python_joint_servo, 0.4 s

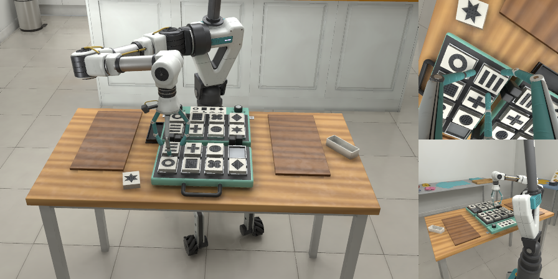R joints 109 74 -84 124 99 -99 -105, 517 -351 73, 0 1 -100, -92 40 0, 70, tips 0 -42 200, 36 20 199, -36 20 199. Torso joints 197. Base. Camera 1865 -729 976, -79 31 -53, 36 93 0
arm.servo_j([1.900, 1.284, -1.461, 2.171, 1.731, -1.731, -1.828])
arm.gripper.move(0.070)
arm.move_thumb(0.000, -0.042, 0.200)
arm.move_index(0.036, 0.020, 0.199)
arm.move_middle(-0.036, 0.020, 0.199)
torso.move(0.197)
base.move(0.000, 0.000, 0.000)

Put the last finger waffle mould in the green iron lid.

arm.servo_j([1.905, 1.291, -1.452, 2.203, 1.738, -1.739, -1.802])
arm.gripper.move(0.053)
arm.move_thumb(0.000, -0.034, 0.199)
arm.move_index(0.029, 0.017, 0.199)
arm.move_middle(-0.029, 0.017, 0.199)
